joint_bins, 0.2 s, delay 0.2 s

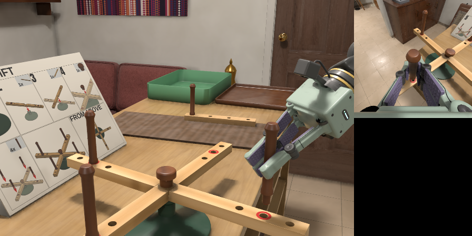R joints -118 68 36 124 126 108 -32, 368 516 180, 37 70 -61, 88 -47 0, 14. Torso joints 554. Base. Camera 172 966 400, 60 -74 -31, -78 -63 0

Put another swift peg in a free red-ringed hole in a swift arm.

128 128 129 128 129 128 128 0 128 128 128 128
